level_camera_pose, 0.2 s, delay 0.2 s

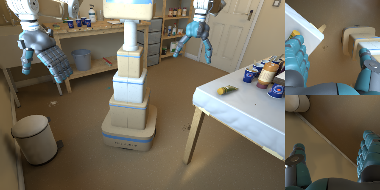R -424 317 672, 0 100 0, 99 0 -16, 156, tips 0 -96 181, 43 93 184, 14 93 184, -14 93 184, -43 93 184. L 291 299 905, -1 100 0, -98 -1 20, 153, tips 0 91 181, 43 -87 184, 14 -87 184, -14 -87 184, -43 -87 184. Camera 524, 2 54 84, 100 -3 0
R394579418500600500599500484156t500500500i500500500m500500500r500500500l500500500 L573575476499600500402499520153t500500500i500500500m500500500r500500500l500500500

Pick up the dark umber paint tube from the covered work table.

L594581475496600502411496545119t500483500i500519500m500519500r500519500l500519500
